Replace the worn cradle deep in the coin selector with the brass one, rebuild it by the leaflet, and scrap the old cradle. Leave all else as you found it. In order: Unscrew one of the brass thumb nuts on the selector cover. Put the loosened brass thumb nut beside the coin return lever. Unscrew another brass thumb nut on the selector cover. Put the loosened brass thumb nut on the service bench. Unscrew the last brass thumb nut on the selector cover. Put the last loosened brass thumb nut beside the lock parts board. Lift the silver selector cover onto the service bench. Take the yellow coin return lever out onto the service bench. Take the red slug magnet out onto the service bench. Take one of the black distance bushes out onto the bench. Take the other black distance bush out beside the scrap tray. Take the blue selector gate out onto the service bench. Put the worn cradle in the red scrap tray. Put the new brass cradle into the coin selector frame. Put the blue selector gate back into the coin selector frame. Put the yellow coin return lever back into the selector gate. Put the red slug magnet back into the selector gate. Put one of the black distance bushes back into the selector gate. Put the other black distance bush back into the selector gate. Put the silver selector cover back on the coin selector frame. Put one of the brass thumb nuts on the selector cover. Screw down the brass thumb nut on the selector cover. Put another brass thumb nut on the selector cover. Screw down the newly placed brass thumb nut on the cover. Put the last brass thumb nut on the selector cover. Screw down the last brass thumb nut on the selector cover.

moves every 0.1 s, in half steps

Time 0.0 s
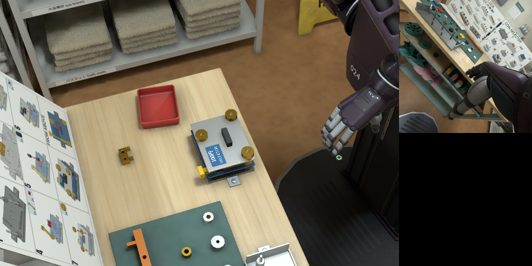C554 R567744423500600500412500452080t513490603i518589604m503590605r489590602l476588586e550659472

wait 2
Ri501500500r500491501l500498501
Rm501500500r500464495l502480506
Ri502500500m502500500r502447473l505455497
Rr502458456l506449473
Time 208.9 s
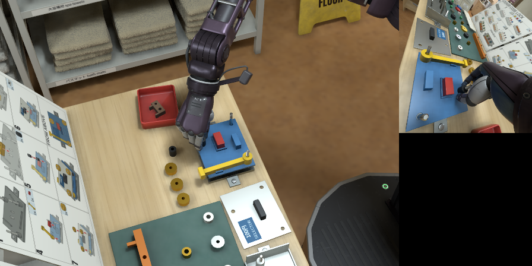C554 R493762436501600500465501406012t513521604i513553605m506538553r492535548l482535543e531703513

Ri499511500m500499504r500499506l500499504
R503496497t500500501m500500504
R503476497t500501500i500500501m500500505
R503452497i500497500m500500505r500500502l501499503
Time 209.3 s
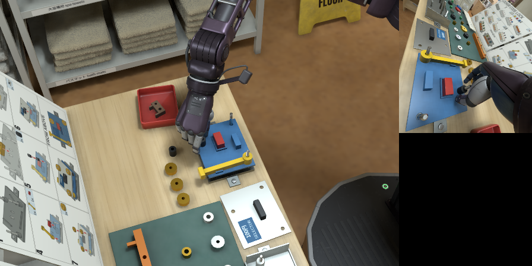C554 R493761435501600501465501406018t512519605i512563605m506536559r492534554l482534547e531703513

R501434499t500501500i500496500m499501505e507472504
R496434499500506500500m500501502e509468502
R467448497500524500500l500500501e504468490
R442474496500544500500e494474471
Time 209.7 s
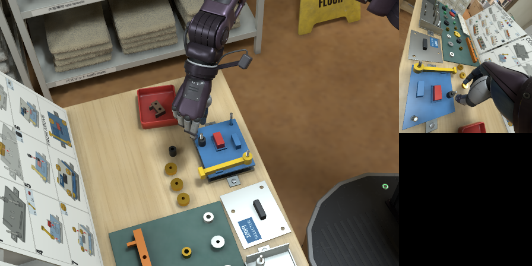C554 R490749435501600500459501409016t513519605i512560605m505537562r492534555l482533550e532697513

R429508495501552501500
R432536495501550501500
R457558496499532501500
R480568498499516501500
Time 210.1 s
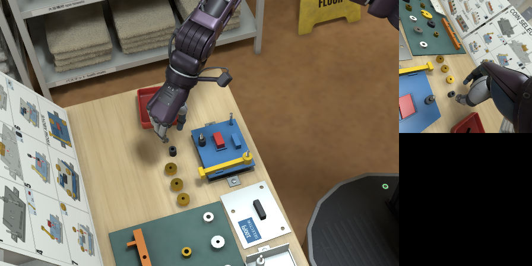C554 R478754434501600500433501426016t513520605i512560605m506537562r492534555l482533550e530697506

R497556500
R501534499
R504514498
hold
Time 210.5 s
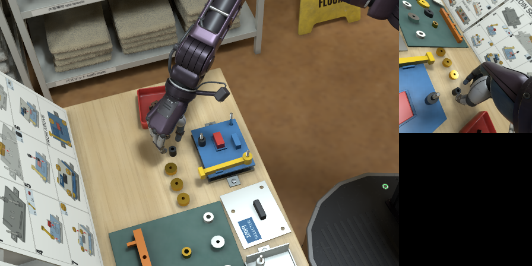C554 R477763435501600500431501427016t513520605i512560605m506537562r492534555l482533550e529700505

hold
hold
hold
R503514497
R504530498e497506494
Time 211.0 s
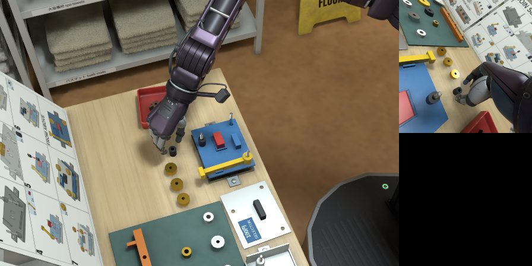C554 R477765435501600500431501427016t513520605i512560605m506537562r492534555l482533550e528701505

R504532498
R504520498
hold
hold
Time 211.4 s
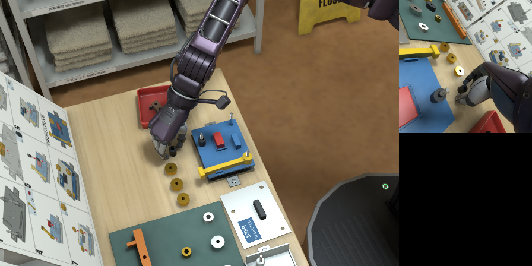C554 R477768434501600500431500427016t513520605i512560605m506537562r492534555l482533550e528702504

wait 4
Rt500505500i500496500
R500500500
Rt500505500i500496500
Rt500505500i500496500
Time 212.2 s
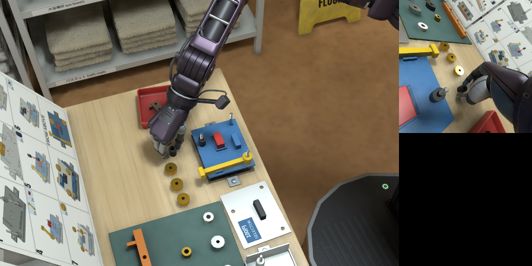C554 R477769435501600500431500427009t513525605i513556605m506537562r492534555l482533550e528702504

R503498500t500505500i500496500
Rt500505500i501496500
Rt500505500i501495500
Rt500503499i500497499
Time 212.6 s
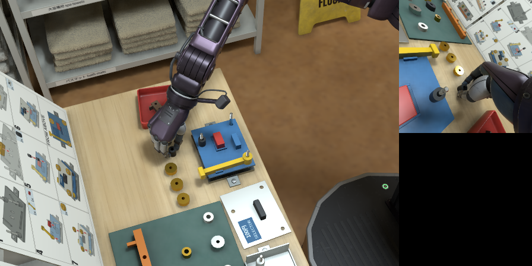C554 R477768435501600500431500427004t513528605i513553606m506537562r492534555l482533550e528702504

Rt501507497i501493497m500500498r500500499l500500499
Rt501512495i501489496m500500497r500500497l500500498
Rl501500498
Ri502490497m500500497l501500498
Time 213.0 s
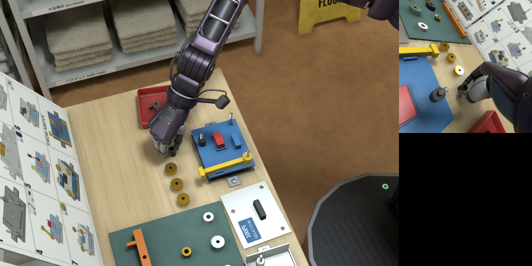C554 R477768435501600500431500427002t513530604i513552605m506537560r492534552l483533548e528702504

Rt501510497i502489497r500500498l501500498
Rm500500497r500500498l500500498
R501494499r500500498l500500498
R501468499
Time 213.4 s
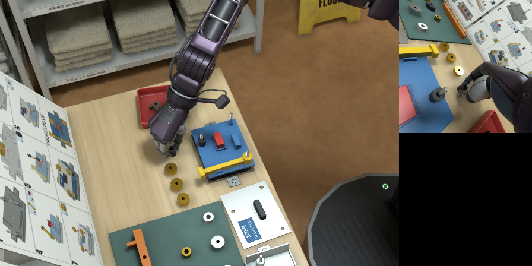C554 R477768435501600500431501427002t513529604i513552605m506537556r492534550l483533546e528702504

R503440500m500500498r499500498l500500498
R511416502500498500500
R523410507500494500500
R549426520501488501500m500500498r500501499l500501499e526464545
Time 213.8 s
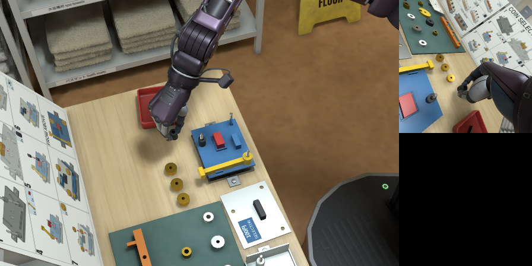C554 R480752436501600500433500426002t513529604i513552605m506537555r491534549l482533544e530696507

R577450534501480501500e534474563
R598474543501474499500e542490581
R606490547501470499500e542508581
R603502545501472499500t502511496m500501499r500501499l500501499e542516576
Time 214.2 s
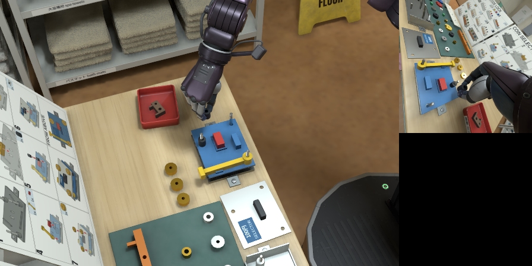C554 R498747444500600500447500415002t513529604i513552605m506537553r492535548l482534544e538694521

R590506538500476497500e539518565
R561514525500484497500
R530522511
R510518501501496499500
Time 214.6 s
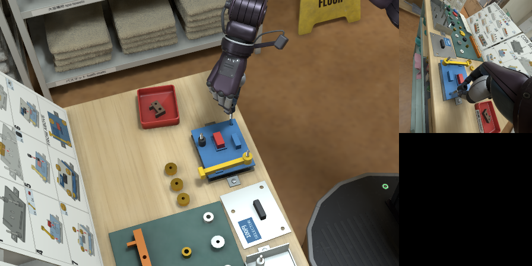C554 R509750449500600500455500411003t513530604i513552605m506538552r492535547l482535543e543697531

hold
R501502499
hold
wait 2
R501502499
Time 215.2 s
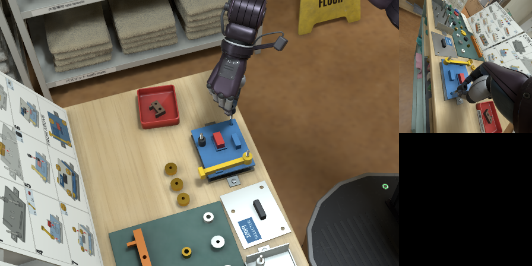C554 R509751449501600501456501410003t513530604i513552605m506538552r492535547l482535543e543697531

R501506499
R501508499
R501510499
R503510500
